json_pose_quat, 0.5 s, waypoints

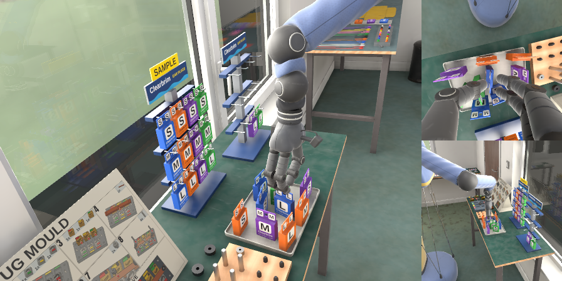R 650 -162 120, 1 13 -99, 13 98 13, 17, tips 0 -21 176, 15 19 178, -15 19 178. Base. Camera 325 494 692, 57 -65 -50, -80 -59 -13
{"arm": {"position": [0.650, -0.162, 0.120], "rotation": [0.000, 0.064, 0.996, 0.063], "gripper": 0.017, "thumb": [0.000, -0.021, 0.176], "index": [0.015, 0.019, 0.178], "middle": [-0.015, 0.019, 0.178]}, "base": [0.000, 0.000, 0.000]}

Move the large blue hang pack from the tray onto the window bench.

{"arm": {"position": [0.649, -0.161, 0.094], "rotation": [0.002, 0.064, 0.996, 0.064], "thumb": [0.000, -0.020, 0.177]}, "base": [0.000, 0.000, 0.001]}
